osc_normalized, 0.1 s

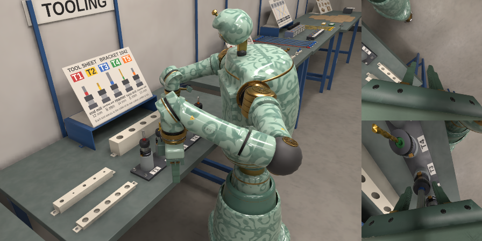R 365 -45 967, 1 0 -100, -67 75 -1, 52. L 368 457 1064, 0 0 -100, 0 100 0, 30. Base. Camera 367 1116 1602, -2 -88 -48, -100 5 -4

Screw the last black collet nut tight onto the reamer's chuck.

[0.000, 0.000, 0.000, -0.002, -0.001, 0.178, 0.06, 0.000, 0.000, 0.000, 0.000, 0.000, 0.000, 0.46, 0.000, 0.000, 0.000]
